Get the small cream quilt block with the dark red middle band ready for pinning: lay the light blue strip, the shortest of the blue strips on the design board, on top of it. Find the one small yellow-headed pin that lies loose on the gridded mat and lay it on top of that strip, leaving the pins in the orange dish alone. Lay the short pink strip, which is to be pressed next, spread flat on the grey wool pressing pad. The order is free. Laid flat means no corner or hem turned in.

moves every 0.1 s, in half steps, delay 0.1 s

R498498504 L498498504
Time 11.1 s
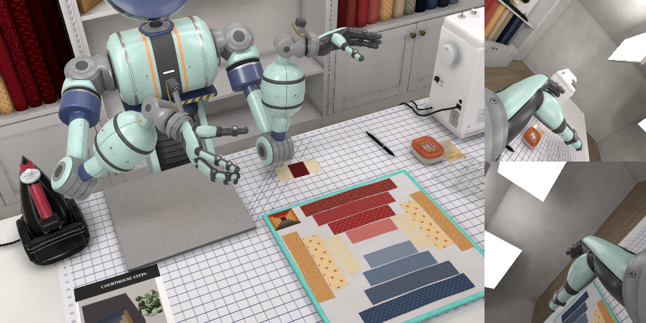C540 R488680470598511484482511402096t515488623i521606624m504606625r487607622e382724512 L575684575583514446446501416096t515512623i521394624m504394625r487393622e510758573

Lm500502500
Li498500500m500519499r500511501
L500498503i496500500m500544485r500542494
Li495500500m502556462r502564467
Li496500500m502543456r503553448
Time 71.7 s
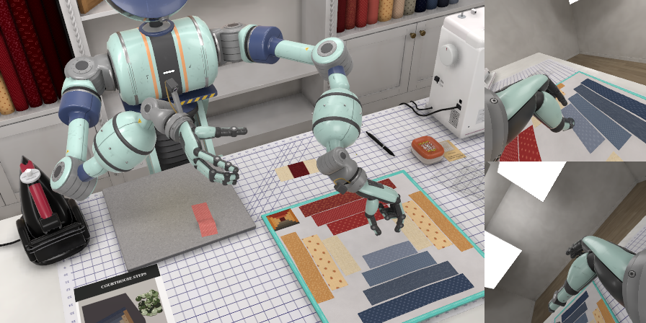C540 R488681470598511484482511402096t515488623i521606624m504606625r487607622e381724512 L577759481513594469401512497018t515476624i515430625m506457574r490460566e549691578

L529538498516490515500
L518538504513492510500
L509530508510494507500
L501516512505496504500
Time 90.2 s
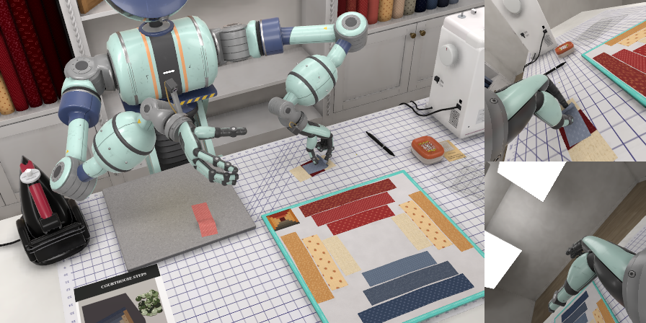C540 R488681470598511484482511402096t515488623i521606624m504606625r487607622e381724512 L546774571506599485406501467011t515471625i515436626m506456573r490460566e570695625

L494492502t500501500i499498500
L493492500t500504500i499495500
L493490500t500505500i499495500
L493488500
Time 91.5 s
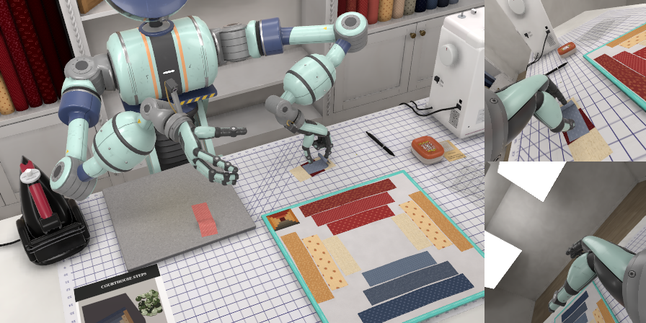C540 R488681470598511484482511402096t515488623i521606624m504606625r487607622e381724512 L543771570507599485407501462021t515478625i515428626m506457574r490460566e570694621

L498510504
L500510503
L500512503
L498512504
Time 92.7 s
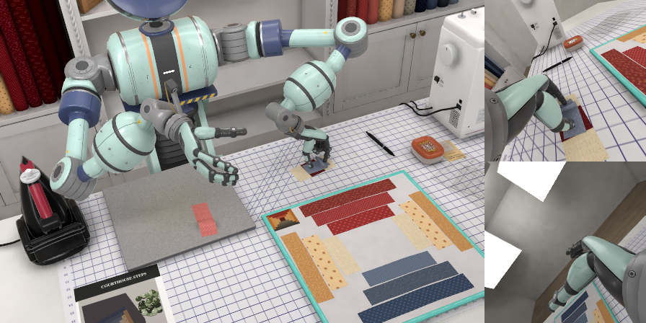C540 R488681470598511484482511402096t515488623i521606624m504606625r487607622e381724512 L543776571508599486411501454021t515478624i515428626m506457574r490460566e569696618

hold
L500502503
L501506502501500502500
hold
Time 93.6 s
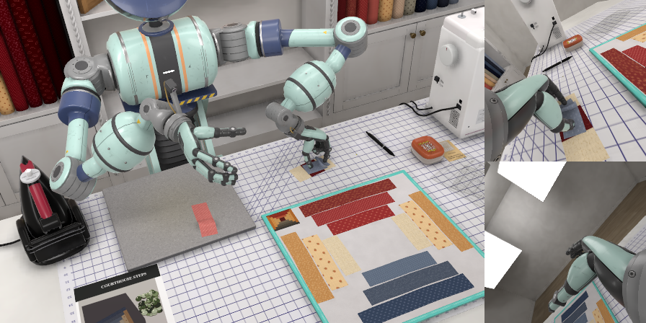C540 R487681470598511484482511402096t515488623i521606624m504606625r487607622e381724512 L543776571508599486411500454021t515478624i515428625m506457574r490460566e569696618

L494502499t501504501i500497500
L493502500t500508501i500494500
L493502500i500498500
L493504500t499511500i500496500
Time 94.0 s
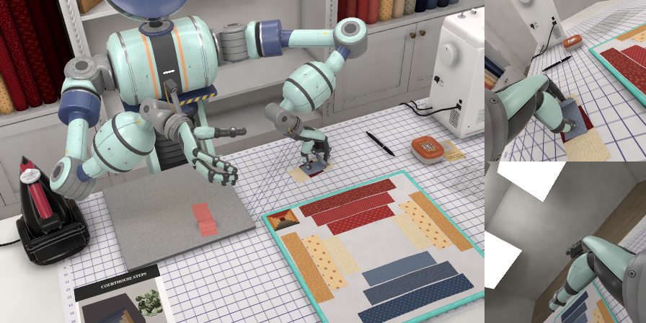C540 R487681470598511484482511402096t515488623i521606624m504606625r487607622e381724512 L542776570508599486411500454027t516482625i515422625m506457574r490460566e569696616

L493504500t499507500i499500500
L493504500t499510499i500497500
L494504499t498512499i500494500
Lt498513499i500492500
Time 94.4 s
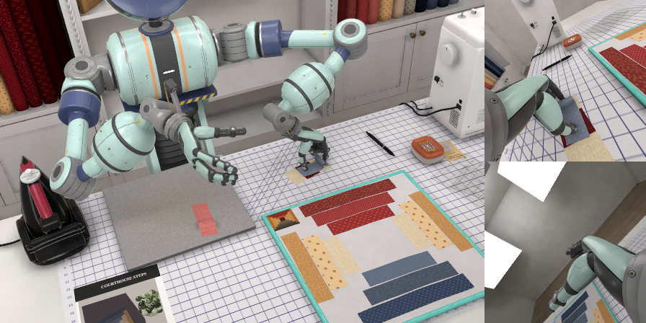C540 R487681470598511484482511402096t515488623i521606624m504606625r487607622e381724512 L541776569507599486411500454035t516489624i515420625m506457574r490460566e569696615

L498502501t498511499i500492500
Lt499507500i500494500
Lt499503500
Lt500495501i500505500
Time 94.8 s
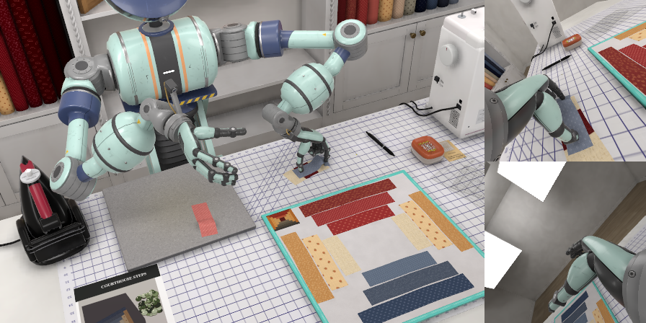C540 R487681470598511484482511402096t515488623i521606624m504606625r487607622e381724512 L541776569508599486411500454051t514500624i515412625m506457574r490460566e569696614

Lt501486501i501513500m500500498r500500498
L498502504t501481500i501518499m500500497r500500497
L500504503i501513499m500500497
L501506504m500500497r500500498
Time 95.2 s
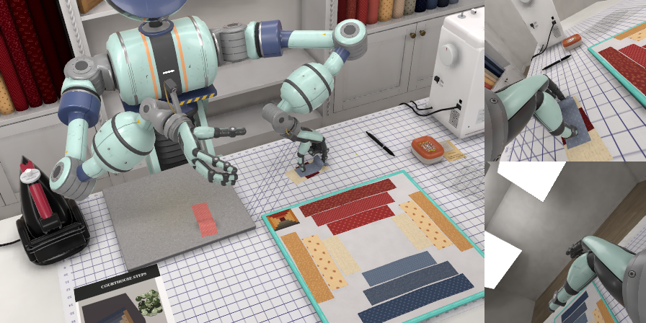C540 R487681470598511484482511402096t515488623i521606624m504606625r487607622e381724512 L540776569507599486411500454033t515489624i516426625m506457572r490460564e569696614

Lt500498500i500497500m500500499
Lt499506500i499488501m500500502r500500502
L502506503t499511500i499482501m500500504r500500503
Lt499512500i499484500m500500504r500500503
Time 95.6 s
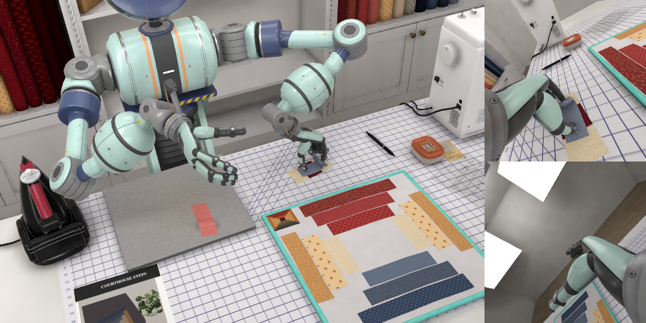C540 R487681470598511484482511402096t515488623i521606624m504606625r487607622e381724512 L540776569507599486411500454032t516486624i516423625m506457571r490460564e569696614

Lt499512500i499485500
Lt499509500i500488499
Lt499508500i500497500
Li500502500
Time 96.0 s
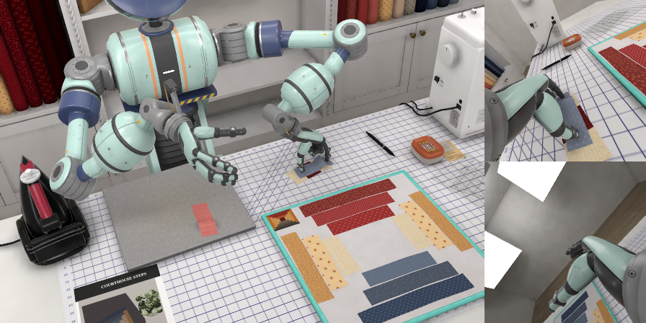C540 R487681470598511484482511402096t515488623i521606624m504606625r487607622e381724512 L541776569507599486411500454050t516496624i515407625m506457574r490460566e569696614

R500498503 Lt498506500i500502501
Lt498505500i500500501
Lt498505500i500498501
Li500498500
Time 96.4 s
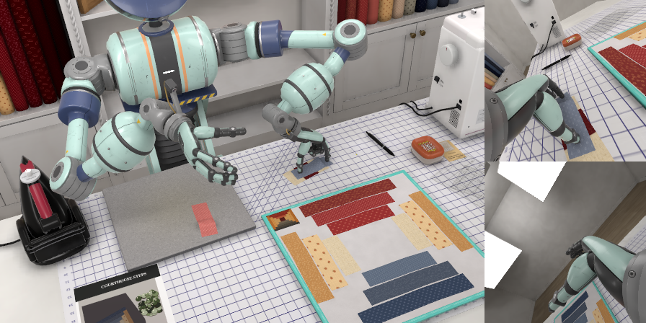C540 R487681470598511484482511402096t515488623i521606624m504606625r487607622e381724512 L540776569507599486411500454058t515504624i515406626m506457574r490460566e569696614

L501506504t499500500i501500500
Lt500491501i500507500m500500499r500500499
L501498504t501484502i501512501m500500497r500500497
L500490503t501481502i501515501
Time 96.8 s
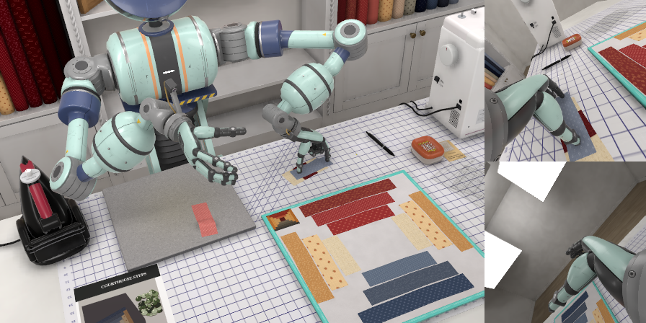C540 R487681470598511484482511402096t515488623i521606624m504606625r487607622e381724512 L540776569507599486411500454057t515504624i515408626m506457574r490460565e569696614

L500484503t501484500i501512500m500500497r500500497
L500480503m500500497r500500497
Lt499510499i499487499m500500503r500500503
L498494504t499513499
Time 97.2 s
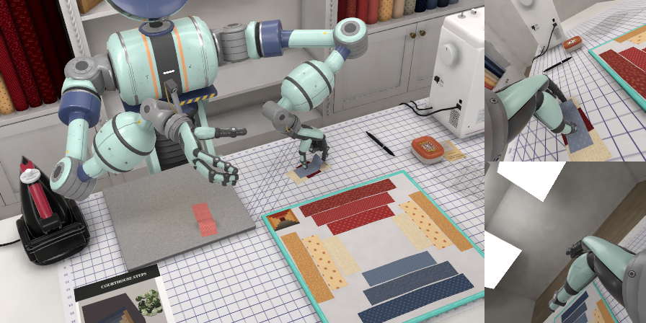C540 R487681470598511484482511402096t515488623i521606624m504606625r487607622e381724512 L541773569508599486411500454031t516486625i516422626m506457570r490460561e569695615

hold
hold
L500488503
R498498504 L500480503t500497500i500501500
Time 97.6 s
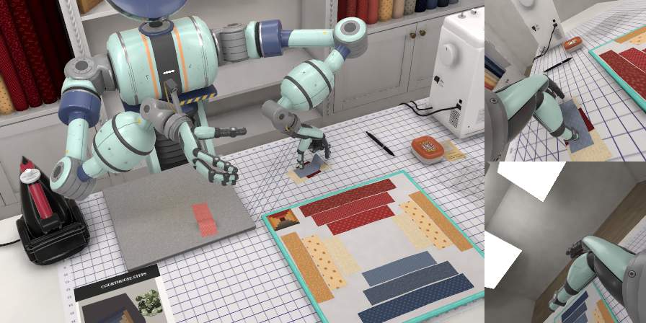C540 R487681470598511484482511402096t515488623i521606624m504606625r487607622e381724512 L541773569508599486411500454052t515499624i515407626m506457574r490460566e569695615

L500482503t500494500i500505500
L498488504500498500500t500490500i500508500
L500494503500496500500t500489500i500510500
Lt500488500i500511500
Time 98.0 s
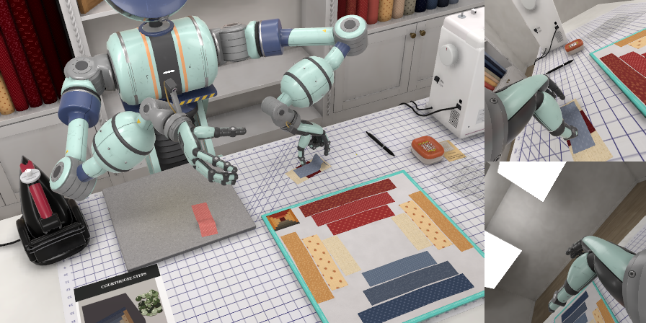C540 R487681470598511484482511402096t515488623i521606624m504606625r487607622e381724512 L540769569508599486412500453042t515492624i515413626m506457574r490460566e569694616

L498500501500498500500t500491500i500511500
L500500503500496500500t500497500i500503500m500500499
R498498504 L500498503t500503500i500501500m500499500
Lt500501500i500502500m500499500
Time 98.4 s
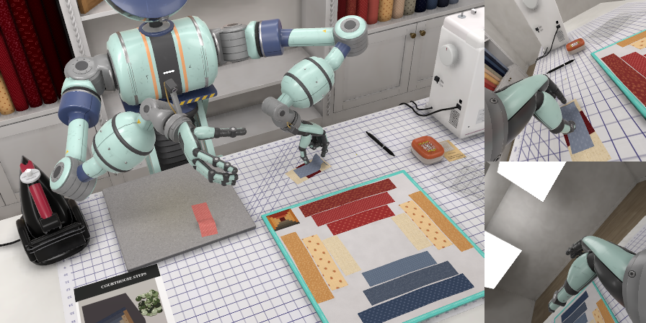C540 R487681470598511484482511402096t515488623i521606624m504606625r487607622e381724512 L541770569508599487413500451028t515482624i515423626m506457574r490460566e569694616

L500498503498498501500m500500501
L500500503498496501500t501492499i501508499m500501499r500500499
L500502503t500498500i500501500m500501500r500500501
L500506503t500497500i500504500r500499500
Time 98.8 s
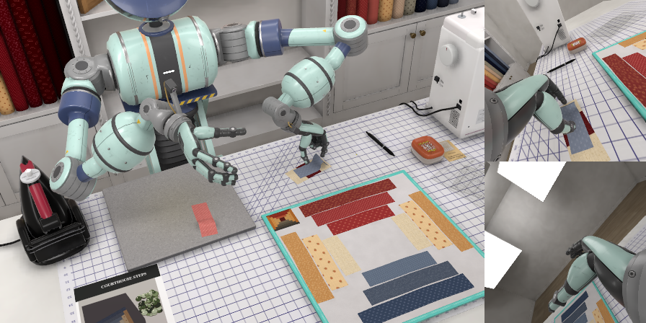C540 R487681470598511484482511402096t515488623i521606624m504606625r487607622e381724512 L541770569508599486414499449024t515481624i516428625m506457574r490460565e569694616

Lt499501500i499497500r500500501
hold
hold
L498508504
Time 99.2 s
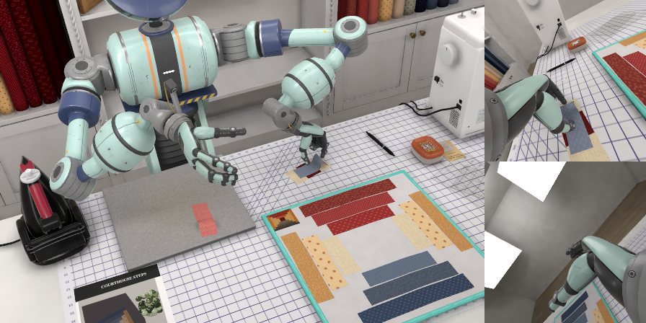C540 R487681470598511484482511402096t515488623i521606624m504606625r487607622e381724512 L541770569508599486414500449024t515481624i515426625m506457574r490460566e569694616

L498518504
L500520503
L500516503
L500512503
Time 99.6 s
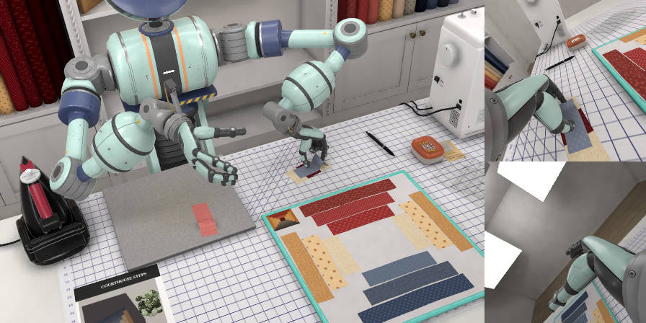C540 R487681470598511484482511402096t515488623i521606624m504606625r487607622e381724512 L541773569508599486414499449025t515481624i515425625m506457574r490460566e569696615

L500510503
L500508503
L498506504
hold
